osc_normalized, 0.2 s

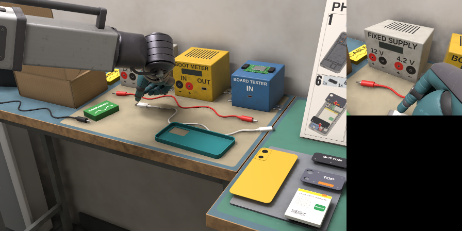R 630 -225 40, -5 54 -84, 100 9 0, 0, tips 15 38 122, 17 58 121, 6 37 87, -8 31 78, -18 32 71. Base. Camera -192 -838 505, 75 48 -46, 50 -86 -8

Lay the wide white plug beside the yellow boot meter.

[0.000, 0.000, 0.000, 0.000, 0.000, 0.000, 0.75, -0.001, -0.103, 0.025, -0.006, 0.117, 0.014, 0.000, 0.000, 0.000, 0.000, 0.000, 0.000, 0.000, 0.000, 0.000, 0.000, 0.000, 0.000]
